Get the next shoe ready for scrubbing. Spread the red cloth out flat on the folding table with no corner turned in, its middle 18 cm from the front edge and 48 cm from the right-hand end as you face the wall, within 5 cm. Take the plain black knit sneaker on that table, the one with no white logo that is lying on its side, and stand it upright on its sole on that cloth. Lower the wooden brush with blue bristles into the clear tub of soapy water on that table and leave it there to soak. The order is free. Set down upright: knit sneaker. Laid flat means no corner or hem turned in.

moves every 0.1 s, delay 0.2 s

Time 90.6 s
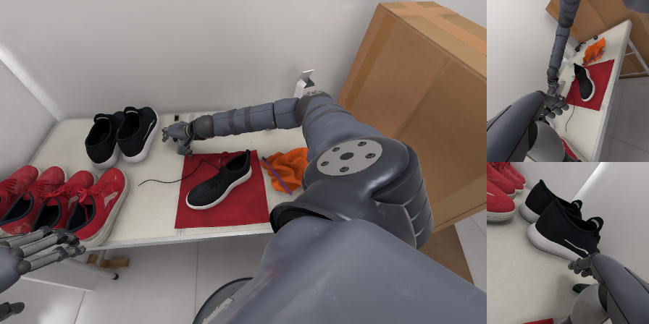C552 R436651385476596514415473546096t515488623i521605624m504606625r487607621l472604602e542584355 L421592266496597523440517421089t515505624i521401625m504402625r487401622l473405607e382567164

R495502500
R495501500
R496497500500500500500t501502501
R496492500
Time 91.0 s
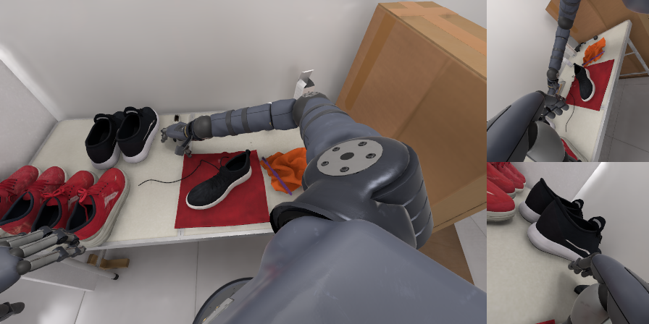C552 R434651385477596513415473546096t514487622i521605624m504606625r487607621l472604602e540584355 L421592266496597524440517421089t515505624i521401625m504402625r487401622l473405607e382567164

R497483499
R499474498
R499467492
R499465484t500499500e507484505
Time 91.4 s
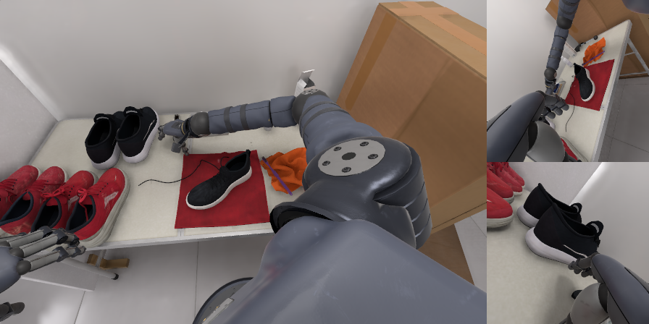C552 R433642384477596513415473546096t515488623i521605624m504606625r487607621l472604602e541581356 L421592266496597523440517421089t515505624i521401625m504402625r487401622l473405607e382567164

R499463474
R499461467
R499460463
R499460464
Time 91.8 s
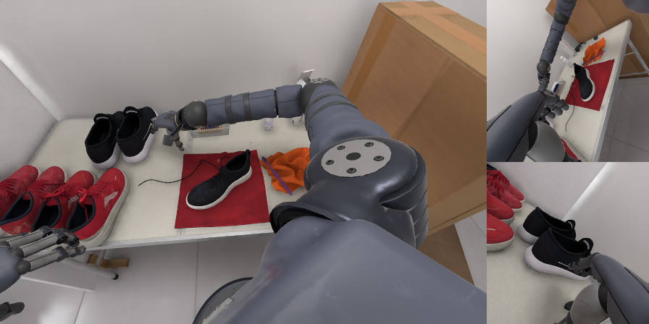C552 R432628374476596514416473546096t515487623i521605624m504606625r487607621l472604602e544576357 L421592266496597523440517421089t515505624i521401625m504402625r487401622l473405607e382567164

R499460464
R499460464
R499460463e490489504
R499463466e486489504
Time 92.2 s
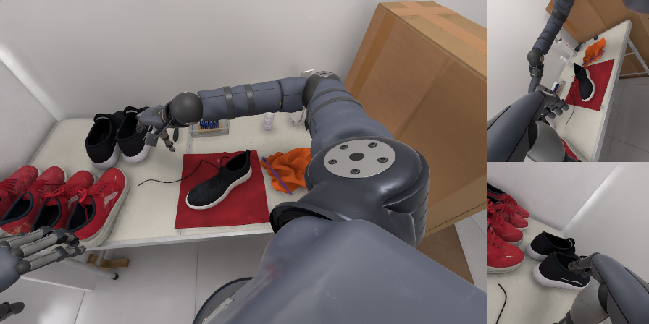C552 R432611359476596514416473546096t515487623i521605624m504606625r487607621l472604602e544572358 L421592266496597523440517421089t515505624i521401625m504402625r487401622l473405607e382567164

R499477478e491493503
hold
hold
R500500501
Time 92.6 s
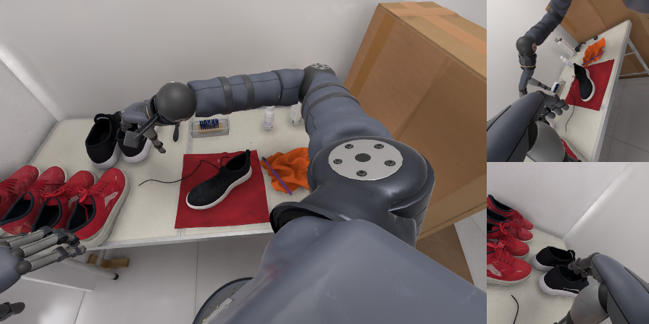C552 R432601350476596514415473546096t515487623i521605624m504606625r487607621l472604602e540570360 L421592266496597524440517421089t515505624i521401625m504402625r487401622l473405607e382567164

hold
hold
hold
hold
